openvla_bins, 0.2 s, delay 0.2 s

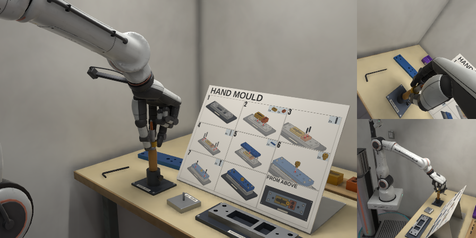R -75 62 1031, 1 96 27, 42 -25 87, 18, tips 22 47 177, 34 85 178, 9 86 179, -14 60 80, -31 60 72. Base. Camera 466, -2 -96 -26

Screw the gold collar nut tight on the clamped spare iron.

128 128 128 128 159 136 6 128 128 128 128 128 128 128 128 128 128 128 128 128 128 128 128 128 128
